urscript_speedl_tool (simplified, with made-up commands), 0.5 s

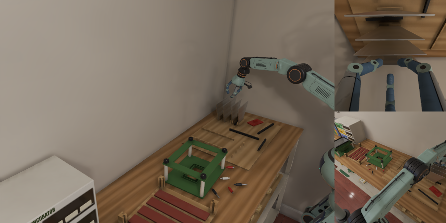R 468 702 1750, -24 95 19, -90 -15 -40, 38, tips 0 -27 147, 24 13 146, -24 13 147. Base. Camera 1739, 1 44 90, 100 -2 0

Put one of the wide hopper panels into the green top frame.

speedl(in_tool([0.007, 0.000, 0.031, -0.01, 0.00, -0.02]), a=5)
rq_move(201)
set_thumb([0.000, 0.006, 0.001])
set_index([-0.004, -0.002, 0.000])
set_middle([0.005, -0.002, 0.000])
set_base([0.000, 0.000, 0.000])
